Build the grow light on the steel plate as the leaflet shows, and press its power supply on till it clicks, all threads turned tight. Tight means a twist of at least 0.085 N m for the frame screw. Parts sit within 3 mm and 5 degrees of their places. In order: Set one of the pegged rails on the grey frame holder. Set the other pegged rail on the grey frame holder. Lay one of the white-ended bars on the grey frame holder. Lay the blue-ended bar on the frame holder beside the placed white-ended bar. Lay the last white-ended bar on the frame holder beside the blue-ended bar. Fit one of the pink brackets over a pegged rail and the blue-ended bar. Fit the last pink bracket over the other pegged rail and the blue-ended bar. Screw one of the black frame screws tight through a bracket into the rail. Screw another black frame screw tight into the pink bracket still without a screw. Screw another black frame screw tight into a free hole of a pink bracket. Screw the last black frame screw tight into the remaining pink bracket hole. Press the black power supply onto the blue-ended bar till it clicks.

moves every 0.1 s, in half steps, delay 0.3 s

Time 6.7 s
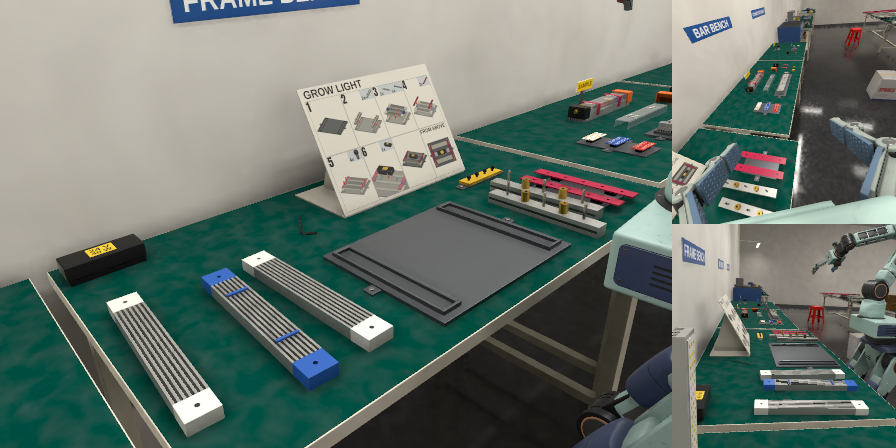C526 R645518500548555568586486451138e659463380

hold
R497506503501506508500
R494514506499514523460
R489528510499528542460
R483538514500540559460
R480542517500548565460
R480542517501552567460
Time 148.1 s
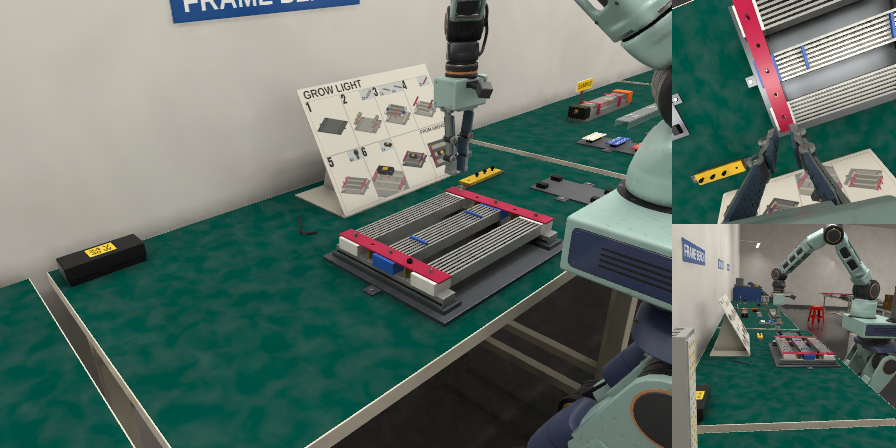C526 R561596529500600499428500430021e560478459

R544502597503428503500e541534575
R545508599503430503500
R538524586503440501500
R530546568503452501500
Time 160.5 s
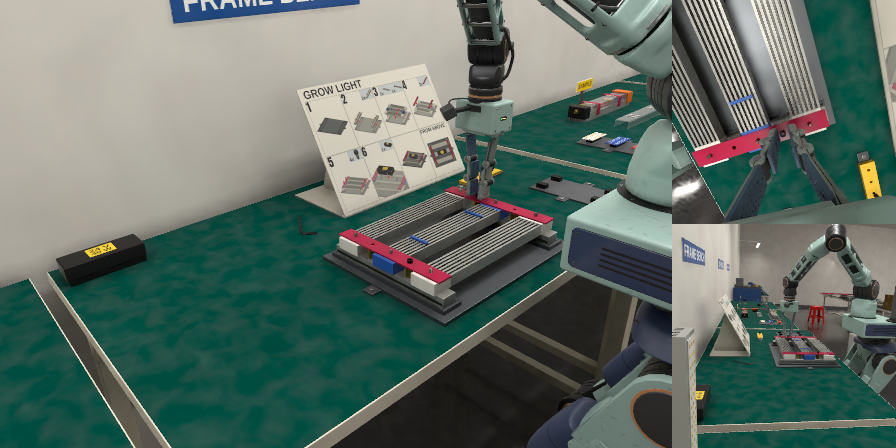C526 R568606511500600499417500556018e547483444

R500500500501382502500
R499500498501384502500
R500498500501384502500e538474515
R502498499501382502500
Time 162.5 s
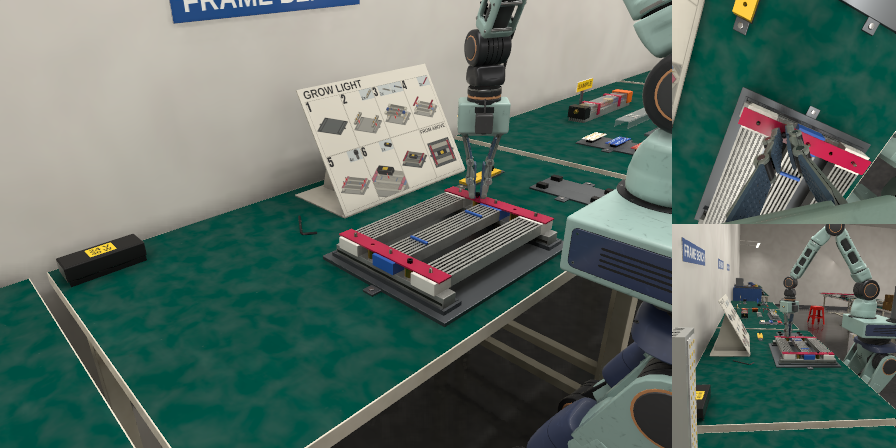C526 R568606511500600500599500483009e582465461

R500500500500510500500
R500500500500550500500
R500500500499594498500
R500500500499614498500e460508481
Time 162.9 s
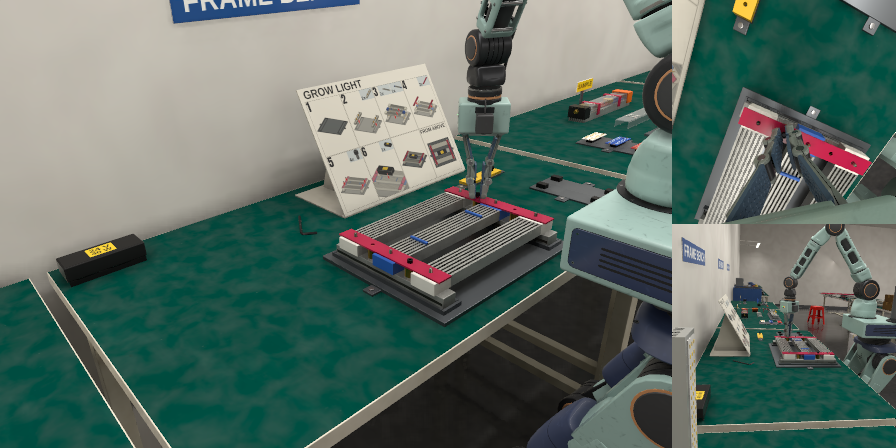C526 R568606511500600500598500480008e582465461

R500500500499618498500
R498500501499620498500
R498500501499618498500e458514482
R498500501499616498500
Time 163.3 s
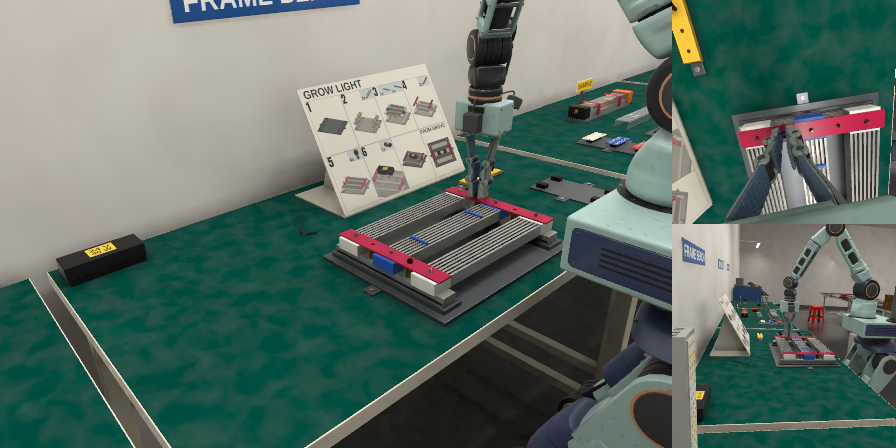C526 R569606511500600500545500410008e576466458

R498500501499618498500
R499500503499618498500e456522481
R499500503499618498500
R497500503499618498500
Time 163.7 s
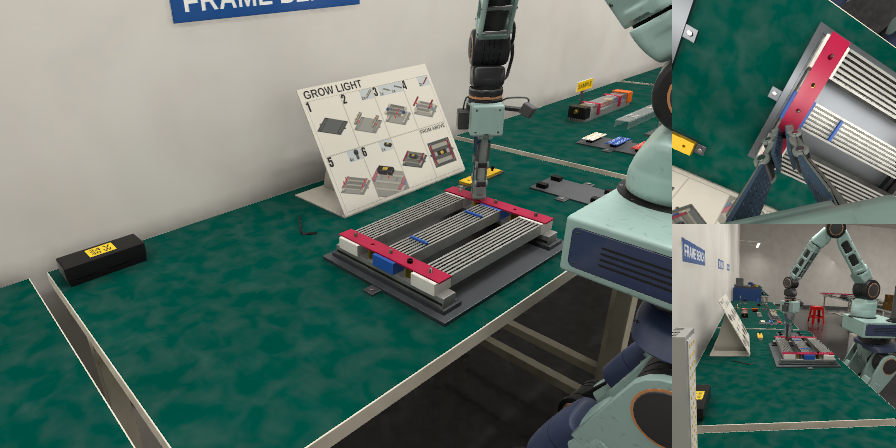C526 R569606511500600500469500405008e568469454

R499500503499618498500e455528483
R499500504497620499500
R499500504499620498500e457534483
R499502504499618498500
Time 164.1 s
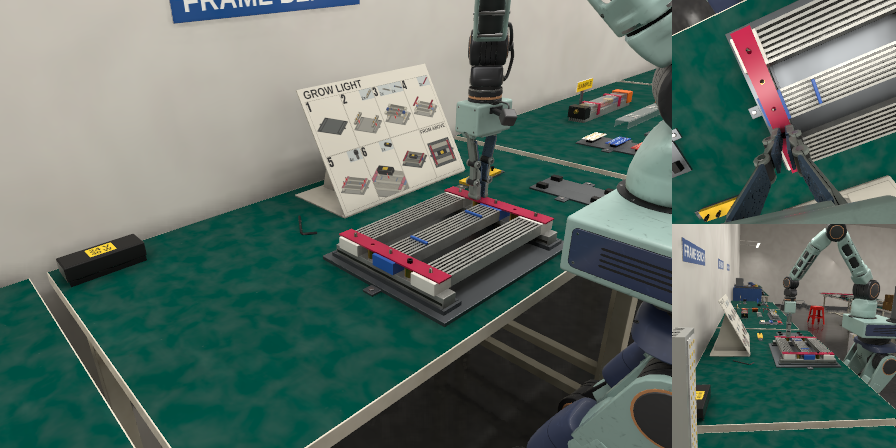C526 R568606511500600500406500465008e558474449

R499502504499620498500e459536484
R499502504499620498500
R501502504499620498500e462540485
R501502504497620497500
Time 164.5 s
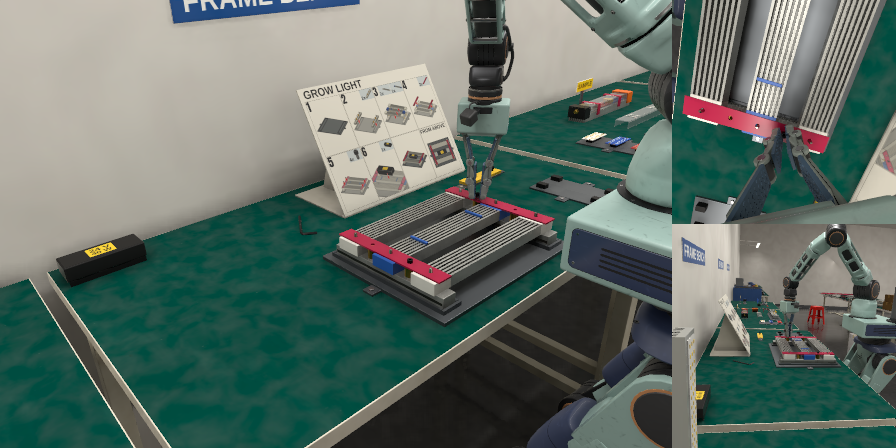C526 R568606511500600500414500551008e549481446

R501502504497620497500
R501502504499618498500e469540489
R501502504499620498500
R501502504497620497500e472540492
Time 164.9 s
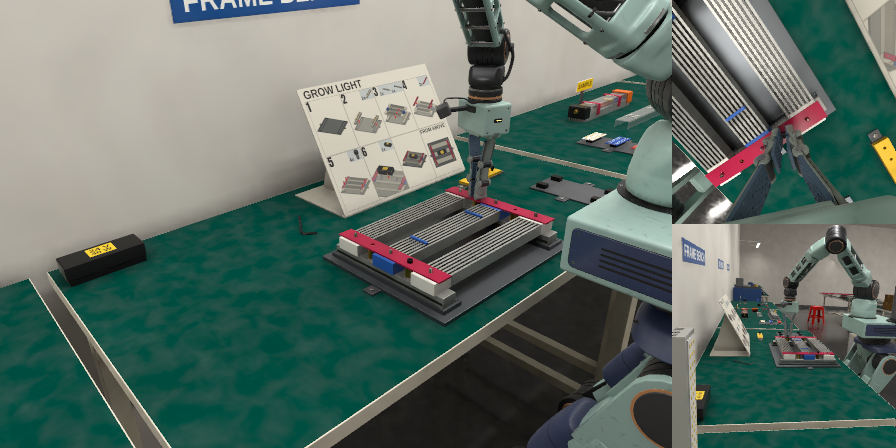C526 R568606511499600500497500600008e542489442

R501502504497620499500
R501502504499622498500e479536492
R501502504499620498500e478538490
R501502502497618499500
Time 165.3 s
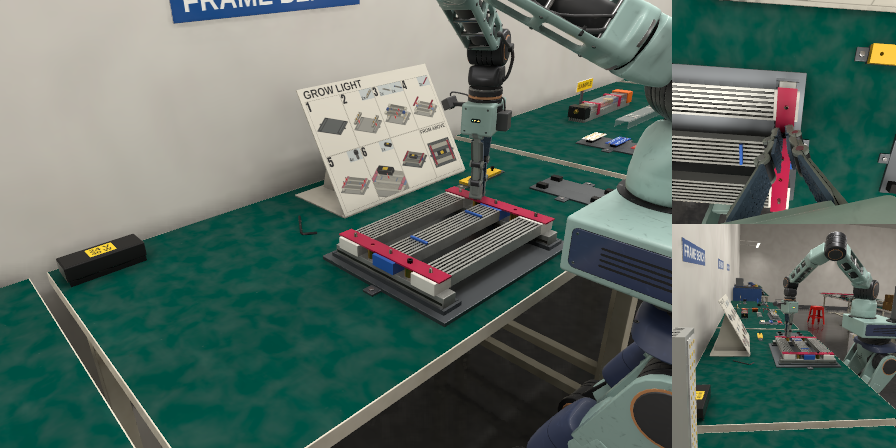C526 R568606511499600500569501573008e537496440

R501502502497612499500e484532497
R501502502497572499500
R501502502500526500500
hold
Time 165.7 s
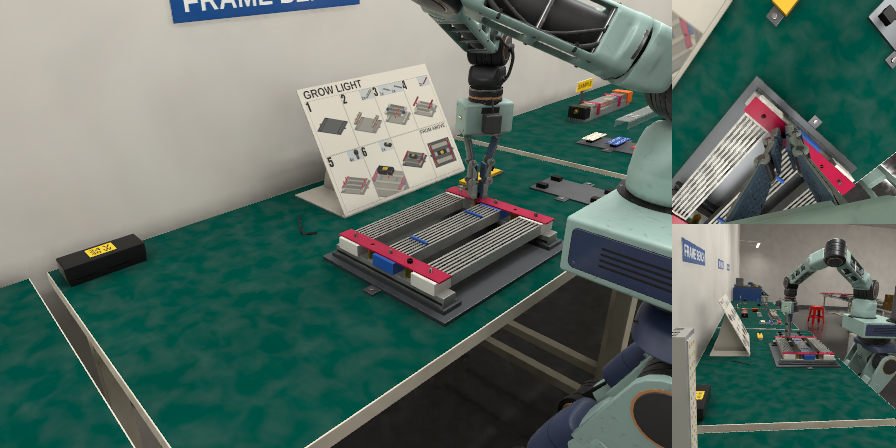C526 R568606511500600500600500494008e532504438

hold
R501502502500500500510
hold
hold
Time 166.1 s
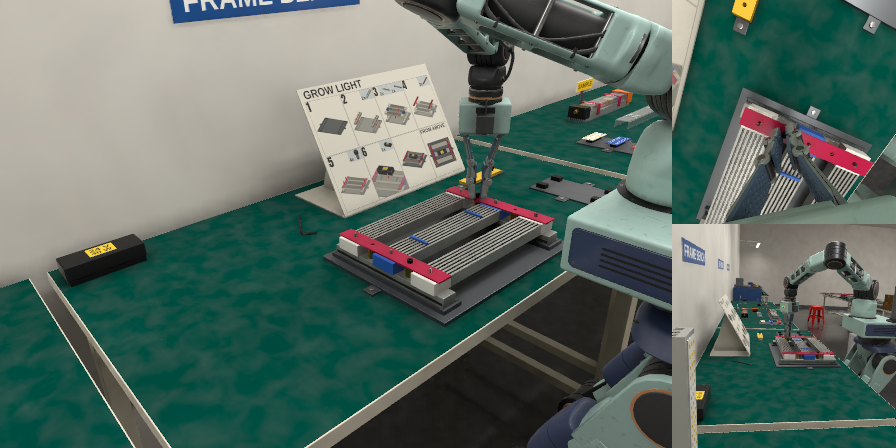C526 R568606511500600501598500483008e532505437

R501502502
R501500502500472500500
R501498502501424502500e511480507
R504498501501392502500
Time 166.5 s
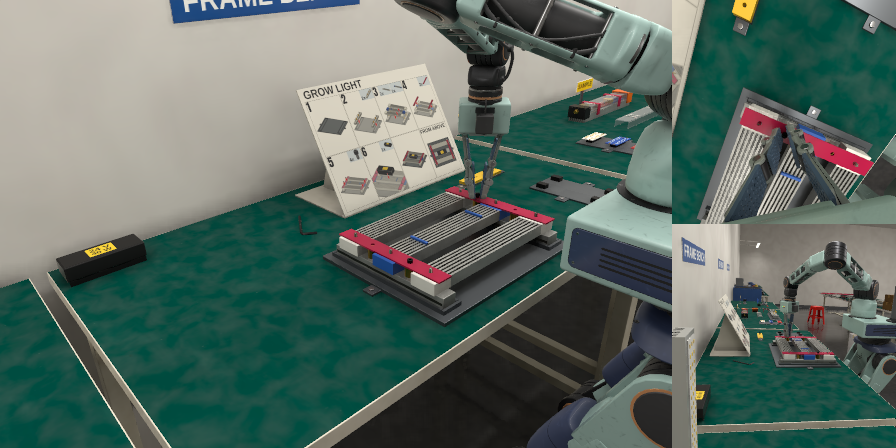C526 R568606511500600501598500482017e532505437

R504500499500380500500
R501500497501380502500e520466508
R499500498501382502500
R500500500501380502500
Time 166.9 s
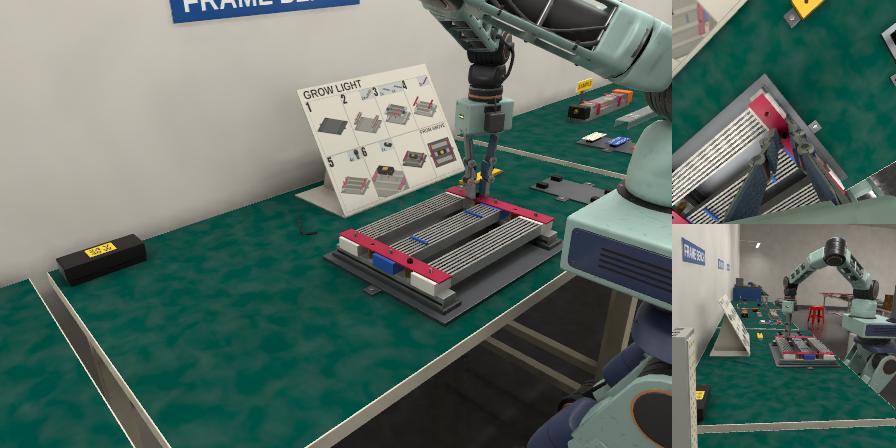C526 R568606511500600500586500551019e535499439

R500500500501382502500e523466512
R500500500503382501500
R500500500503380501500
R500498500501380502500e529466512
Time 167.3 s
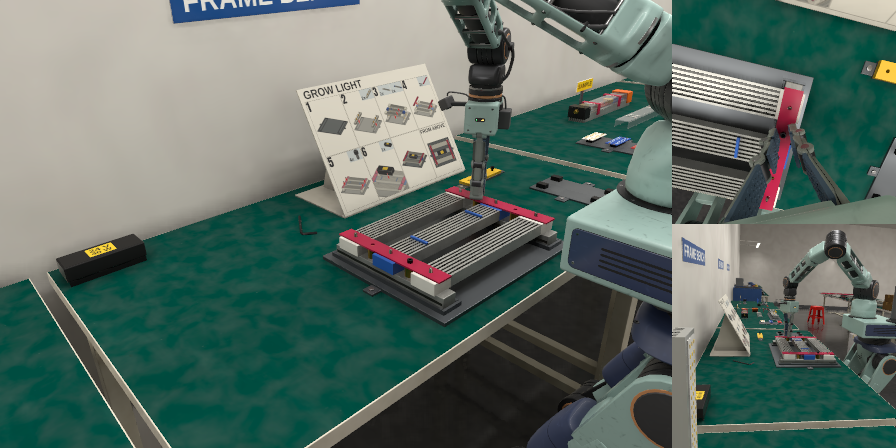C526 R568606511499600499515501599019e540491442

R500498500501382502500
R499500498501382502500
R502500499501382502500e537468515
R500500500501382502500
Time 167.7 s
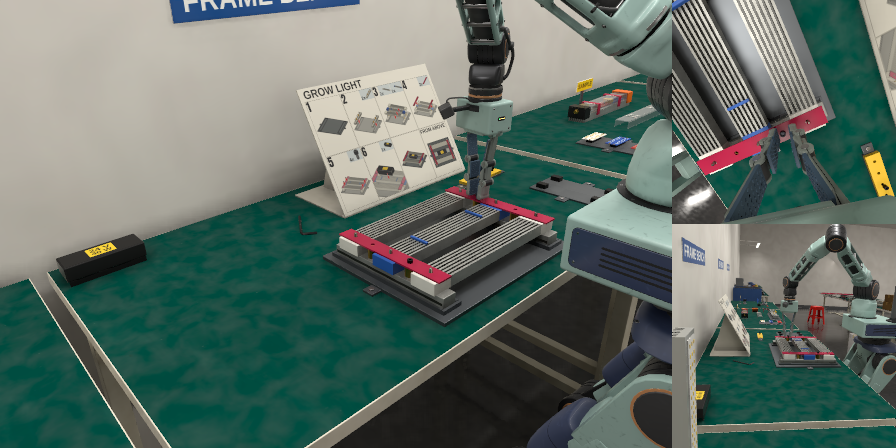C526 R568606511500600500431500573019e547483444

R500500500501382502500
R500498500501382502500e537472515
R500498500501382502500
R500500500503382501500
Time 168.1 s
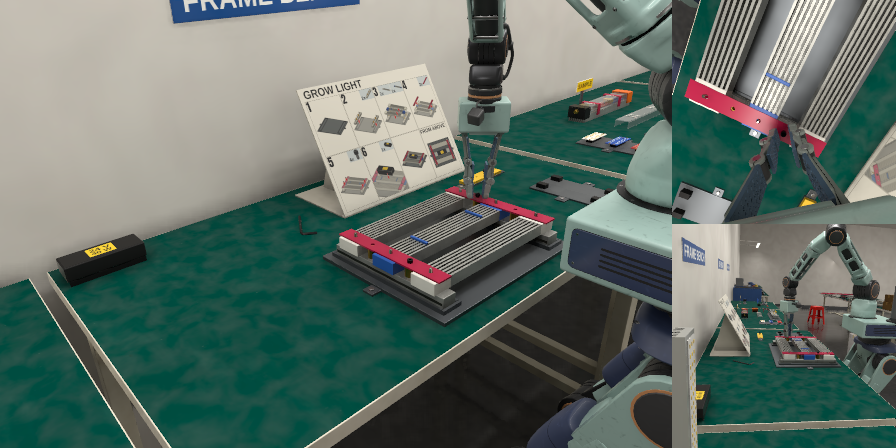C526 R568606511500600499400500492019e556476448

R500500500503380501500
R500498500501382502500e537480517
R500498500501382502500
R500500500501382502500
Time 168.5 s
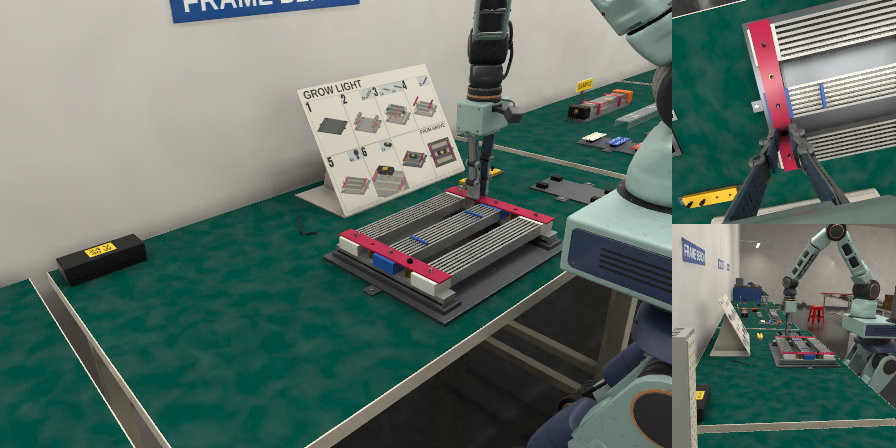C526 R568606511500600500444500417019e565470452

R502500499500384500500
R500500500500382500500e534490514
R500500500501382502500
R500502500501382502500
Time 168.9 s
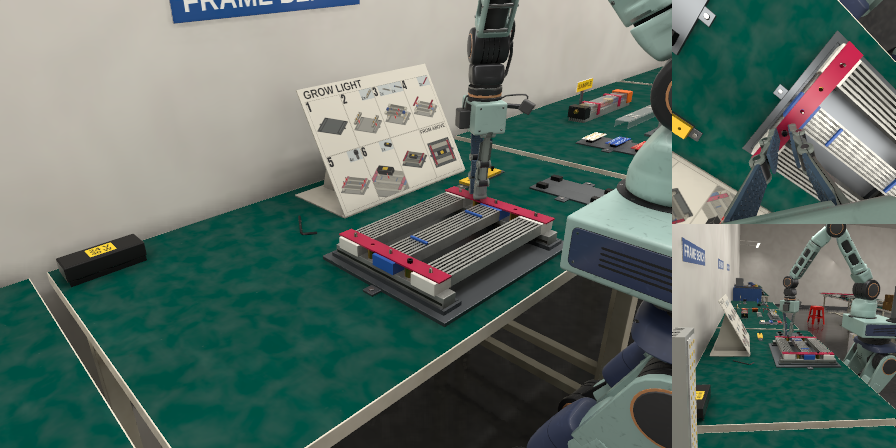C526 R568606511500600500530500405019e573467457

R500504500501382502500
R500504500501408502500
R500502500501456502500
R499502498498490501482
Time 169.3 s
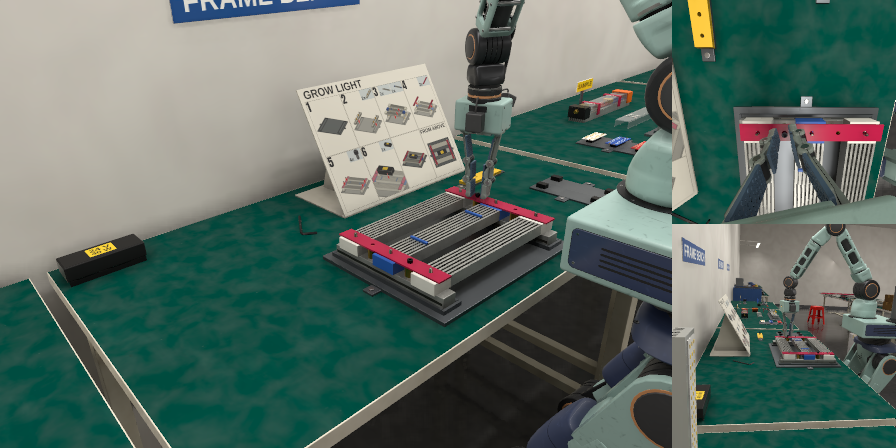C526 R568606511500600501593500464019e581465461

hold
hold
hold
R500500500
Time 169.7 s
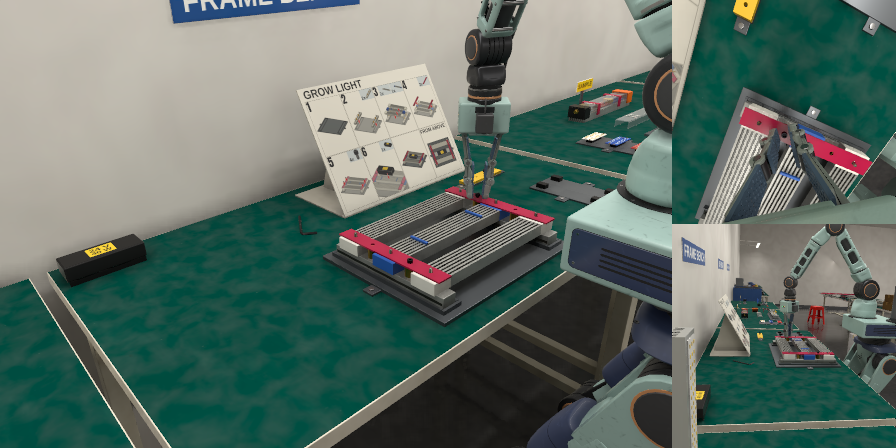C526 R568606511500600500599500483010e583465462

hold
R500500500500526500500
R500500500500574500500
R500500500499608498500e463506483
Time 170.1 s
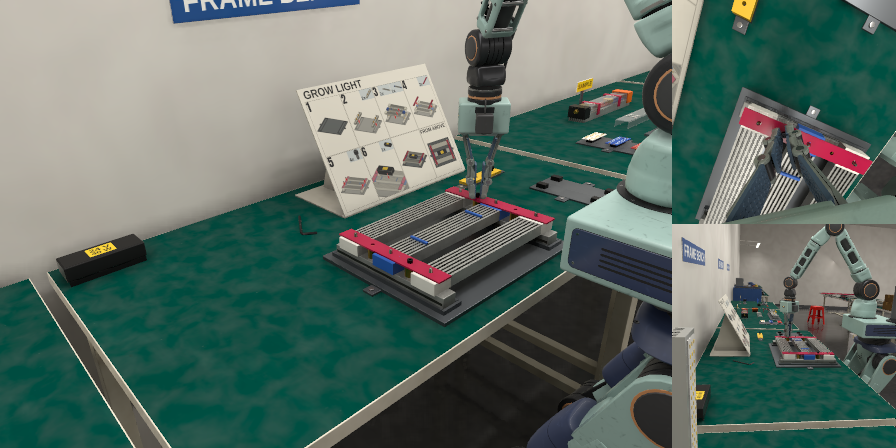C526 R568606511500600500598500483008e583465462

R500500500499616496500
R498500501499616496500
R498500501499618498500
R498500501499620498500e458514480
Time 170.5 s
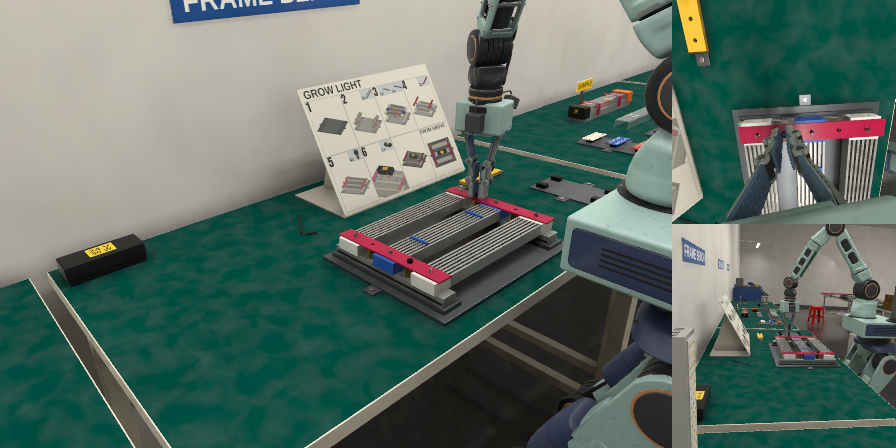C526 R568606511500600500564500423008e577466459

R498500501499618498500
R499500503499618496500
R499502503497618499500e452522482
R499502503499618498500
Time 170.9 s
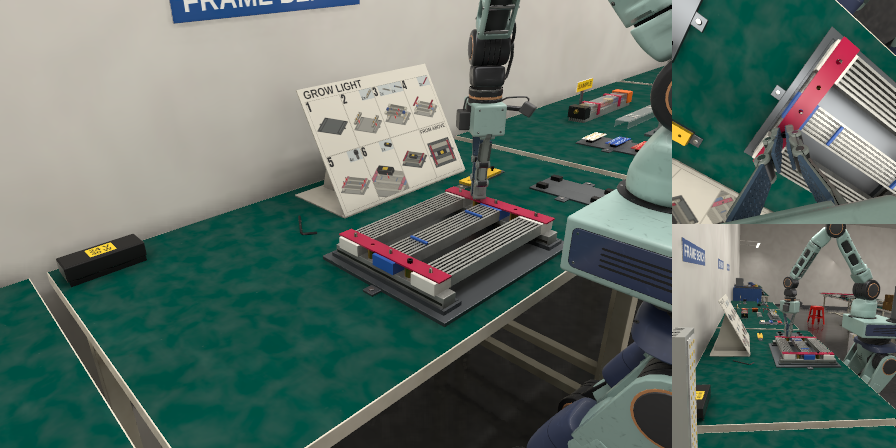C526 R569606511500600501480501402008e569469455

R499502503499620498500
R499502503497620499500
R499502504497620499500e455532485
R499502504497620499500
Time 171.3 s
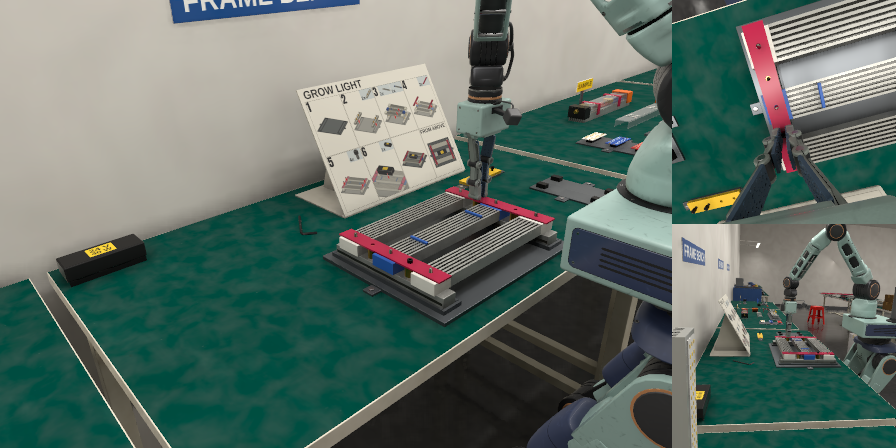C526 R568606511500600501411501454008e560473450

R499502504497620499500e455538485
R499502504497618499500
R499502504499620498500
R501502504499620498500e464538486
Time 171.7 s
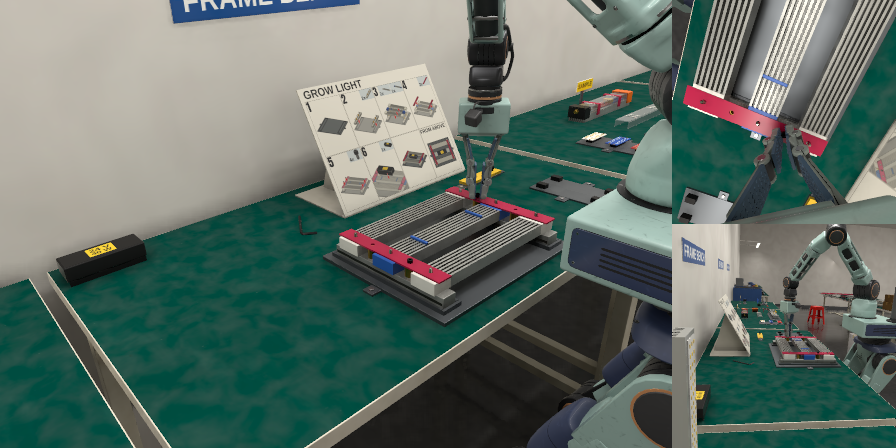C526 R568606511500600500409500541008e551480446

R501502504499618498500
R501502504497620497500e465542488
R501502504497620499500
R501504504499620498500e472540490
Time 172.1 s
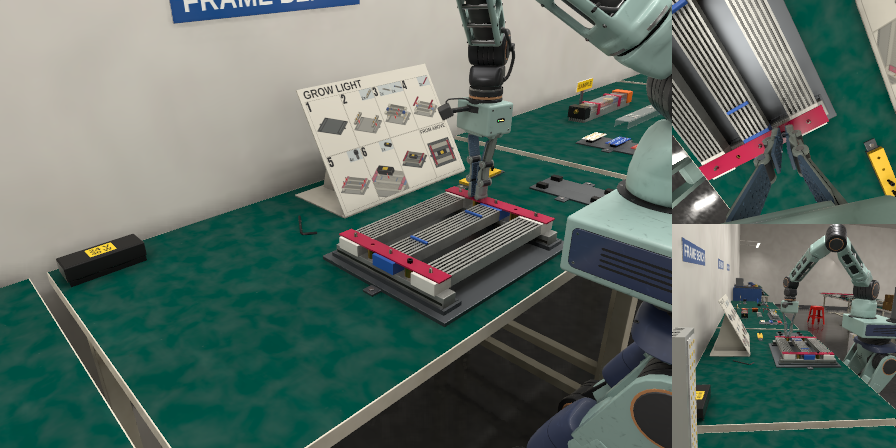C526 R568606511499600500475500597009e544487443

R501504504499618498500
R501502504499618496500e474540492
R501502504497618499500
R501504504499620498500e481534494
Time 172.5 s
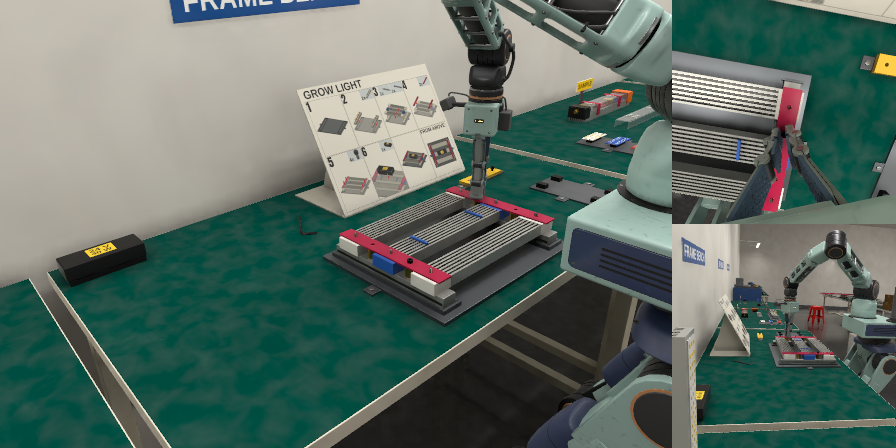C526 R568606511499600500560500580008e538495440

R501504504499620498500e480538492
R501504504499592498500
R501504502499546498500
hold
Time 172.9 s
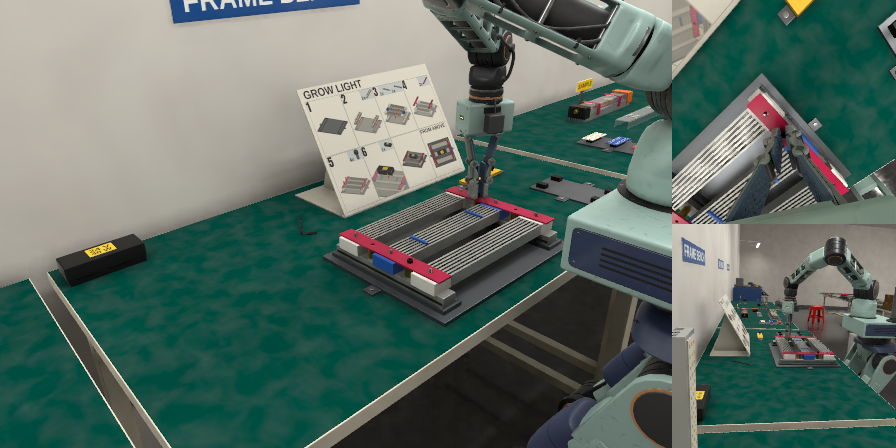C526 R568606511500600500600500494008e533502438

hold
R501504504500500500510
hold
R501504502
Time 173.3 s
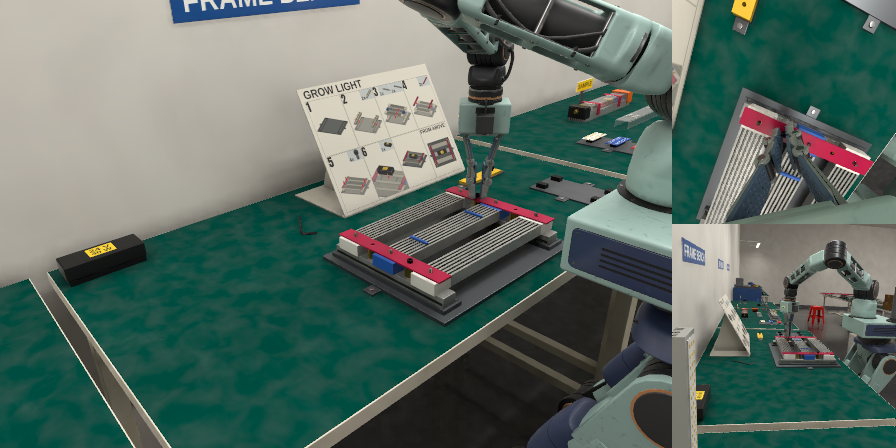C526 R568606511500600500598500483008e532504437

hold
R502504499500490500500
R502502499500448500500e506490506
R504498499500404500500
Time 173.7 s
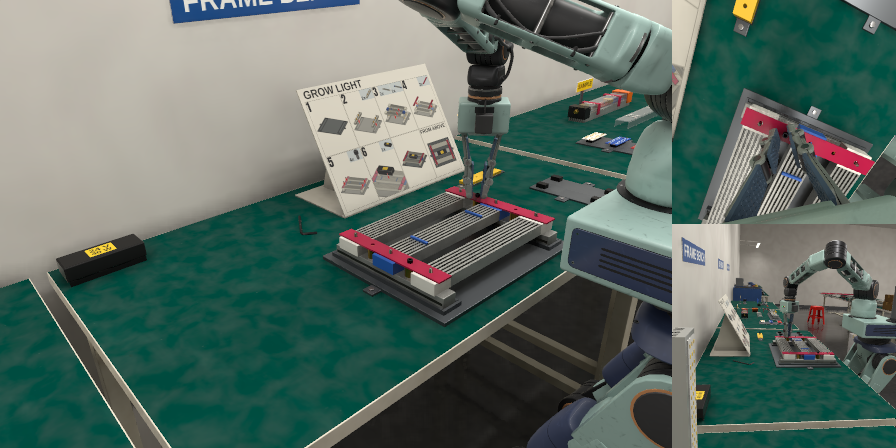C526 R568606511500600501598500482018e532504437

R502498499500384500500e518468511
R502500499501380502500
R501500497501380502500e523466512
R502500499501382502500
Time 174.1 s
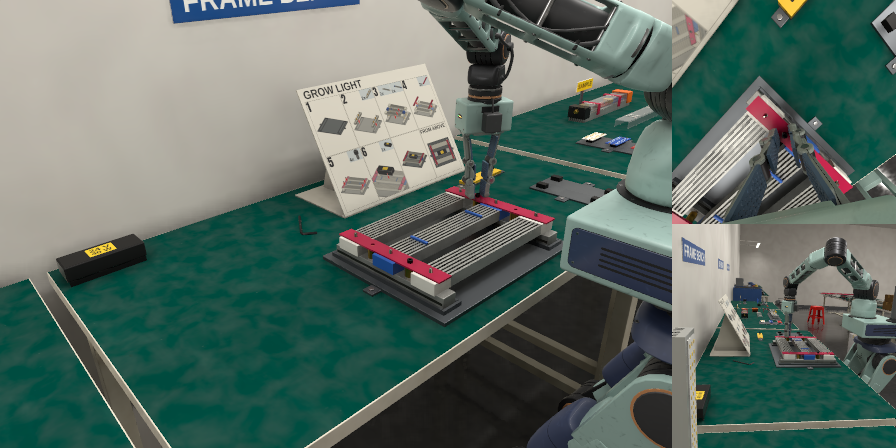C526 R568605511500600501591500540019e535499439

R500500500501382502500e523468512
R498500501501380502500
R499500498501382502500
R499498498503382501500e531464511
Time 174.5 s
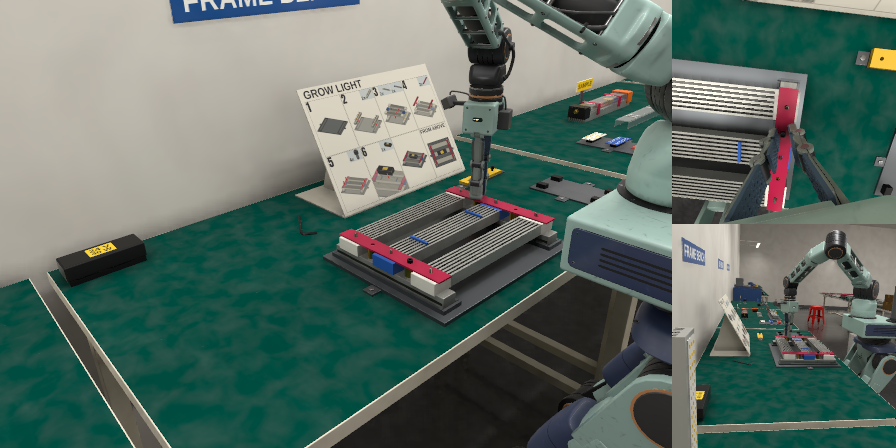C526 R568606511499600500514500599019e540492441

R500498500503382501500
R500500500501380502500
R500500500501382502500e535470516
R500500500501382502500
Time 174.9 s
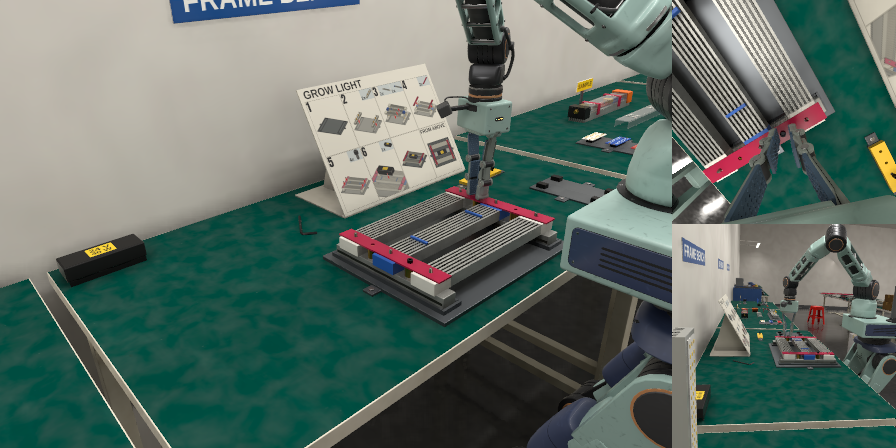C526 R568606511500600500440500580019e547483444

R499500498500382500500
R500498500501380502500
R500498500501382502500e539474517
R502498499501382502500
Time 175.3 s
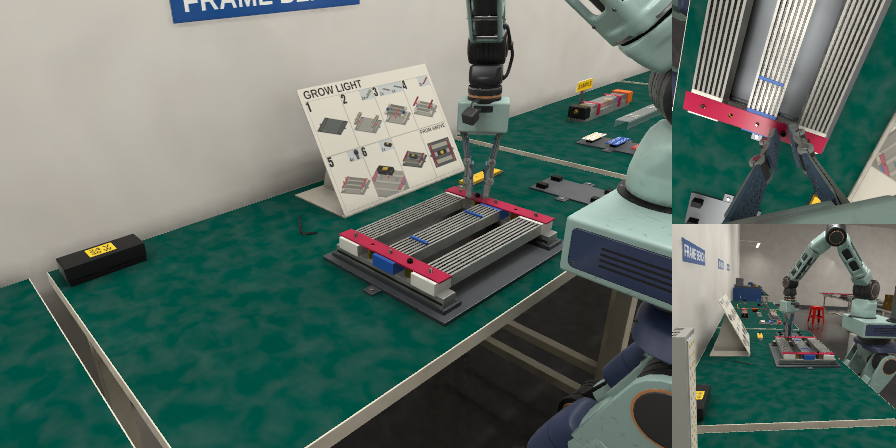C526 R568606511500600499400500503019e555476448

R500500500501382502500
R500500500501380502500e539480517
R500500500501384502500
R500500500501382502500
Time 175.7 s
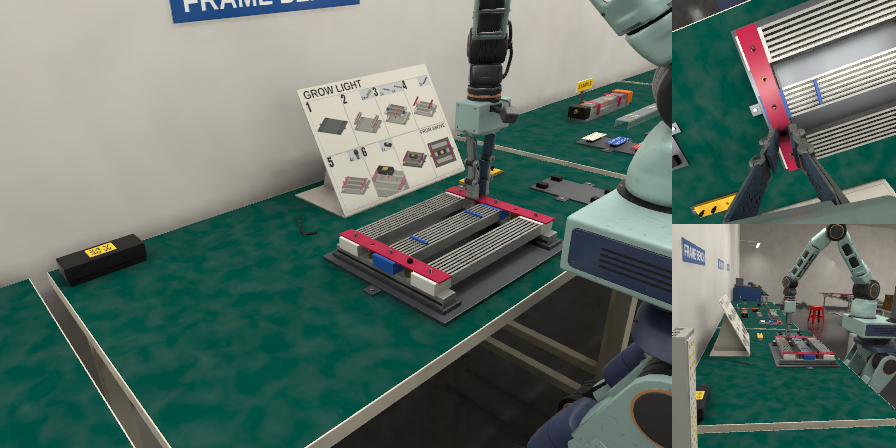C526 R568606511500600500436500423019e565471452

R503498501501382502500e537486515
R502500499501382502500
R499500498501382502500
R500500500501382502500
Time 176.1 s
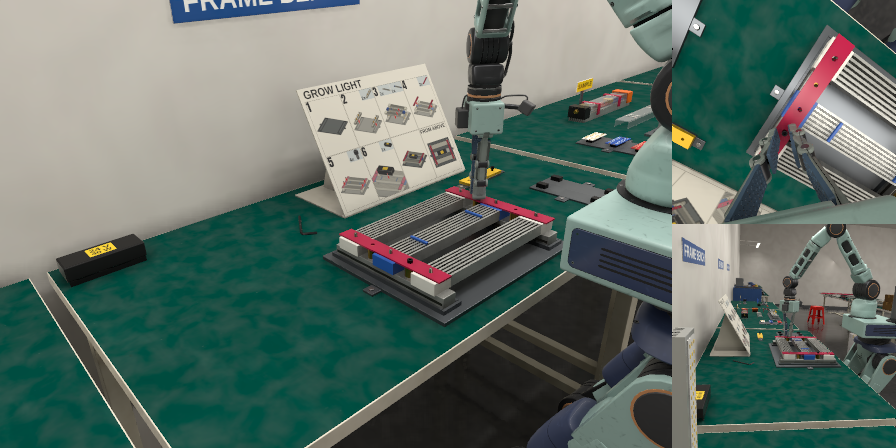C526 R568605511500600500530500405019e573467456

R500502500501382502500
R500506500501388502500e527498519
R500506500501432502500
R500502500500476500482
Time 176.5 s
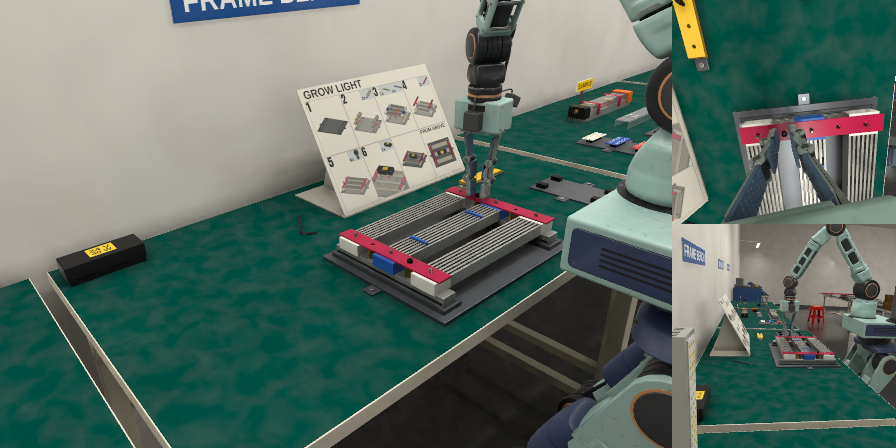C526 R568606511500600500589500454019e581465460

hold
hold
hold
hold
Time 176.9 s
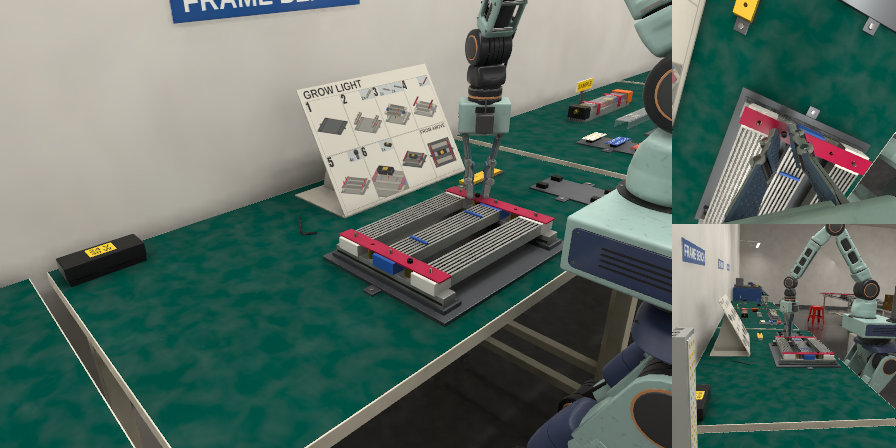C526 R568606511500600500599500484010e583465462

hold
R500500500500508500500
R500500500500550500500
R500502500499594498500
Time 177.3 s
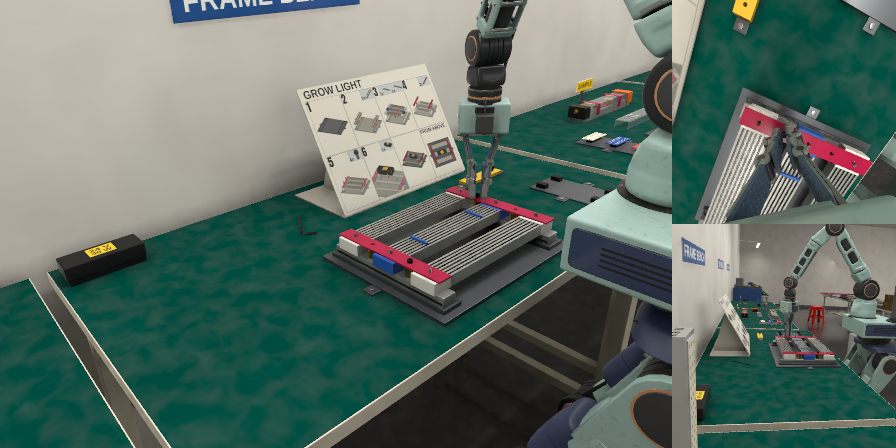C526 R568606511500600500599500483008e583465462

R500502500499614498500e461508483
R498502501499620498500
R498502501499620498500
R498502501499618498500e458514482
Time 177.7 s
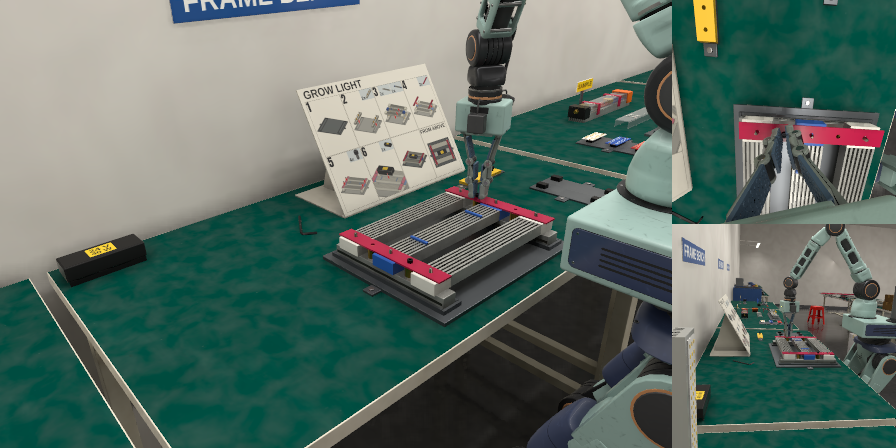C526 R569606511500600500573500431008e578466459

R498502501499618498500
R496502501499618498500
R497502503497618499500e454522481
R497502503497620499500
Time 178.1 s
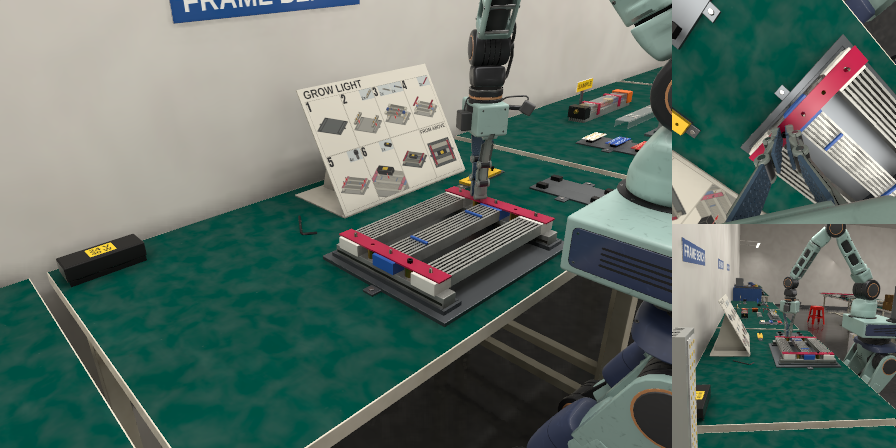C526 R569606511500600501491501400008e570468455

R497502503499618498500
R497502503499618498500e454528481
R497502505499620498500
R499502504499620498500
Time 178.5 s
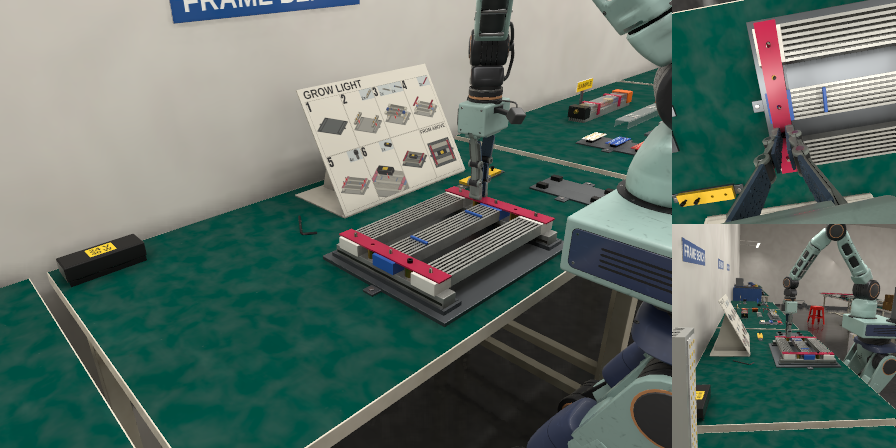C526 R569606511500600500417500444008e561473451

R499502504499620498500e455536485
R499504504497620499500
R499504504499620498500e458540486
R501504504499620498500
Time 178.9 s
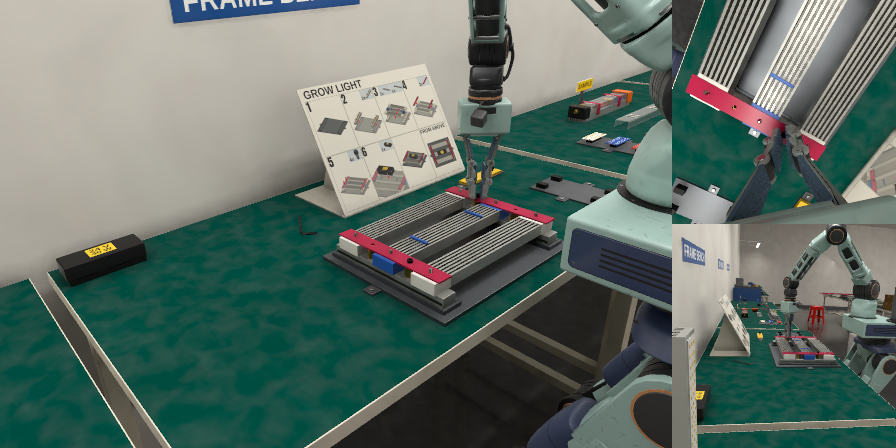C526 R568606511500600500405500530008e552479447

R501504504497620497500e465542488
R501504504497620499500
R501504504499620498500e467542488
R501504504499620498500
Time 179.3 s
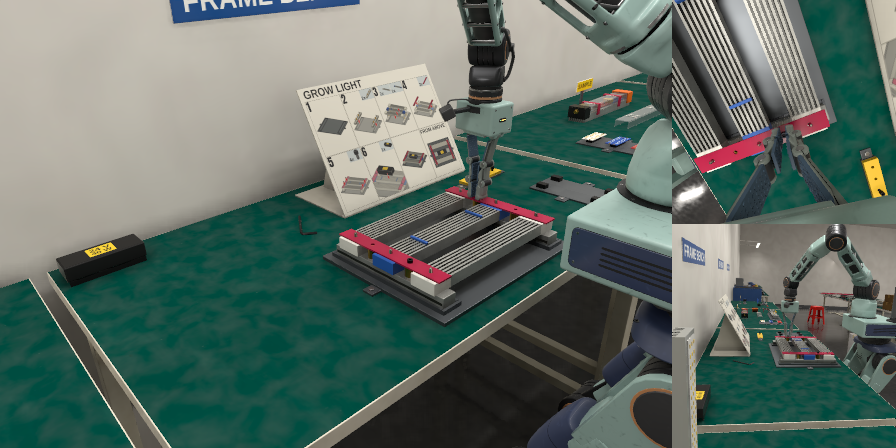C526 R568606511499600500464500593008e544486443

R501504504497620497500e470542491
R501504504497620499500
R501504504499618498500e479536494
R501504502499620498500
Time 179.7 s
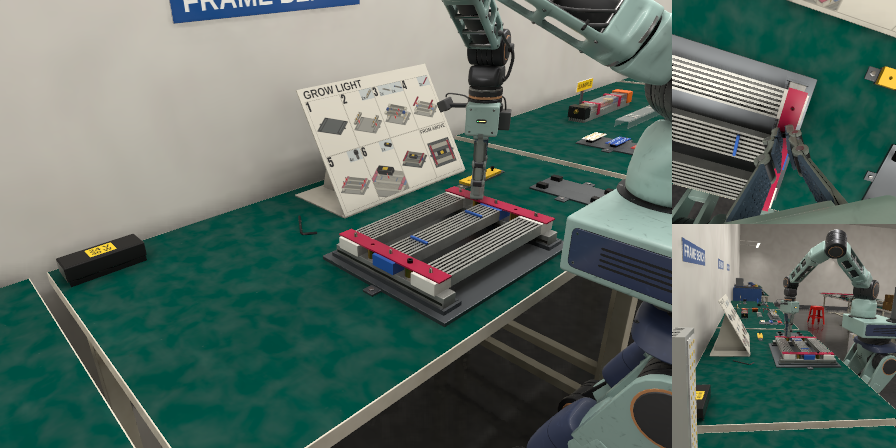C526 R568606511499600500551500586008e538495440

R501504502499620498500e480536492
R501504502497612499500
R501504502497570499500
Re494514502
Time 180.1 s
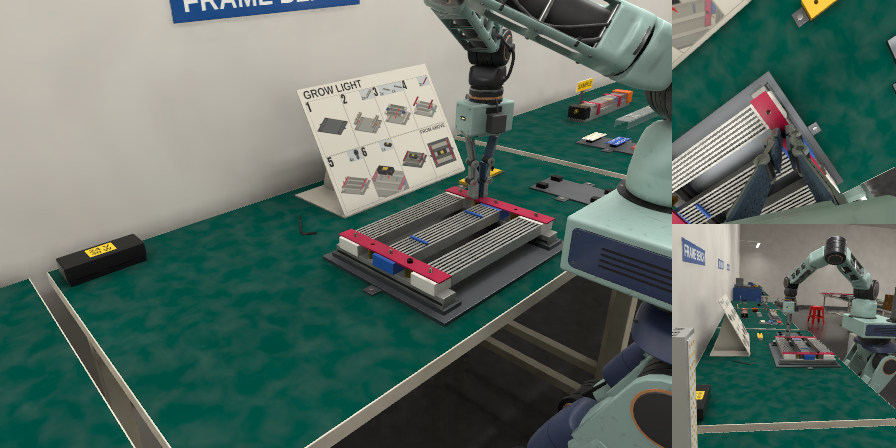C526 R568606511499600501599501514008e534501438

R501504502500504500500
hold
R499504503500500500510
hold
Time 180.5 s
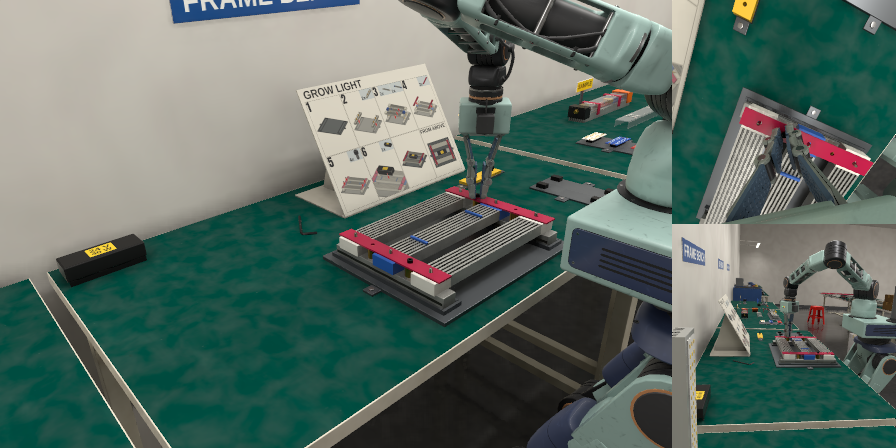C526 R568606511500600501599500483008e532504438

hold
hold
R503504501500490500500
R503502501500450500500
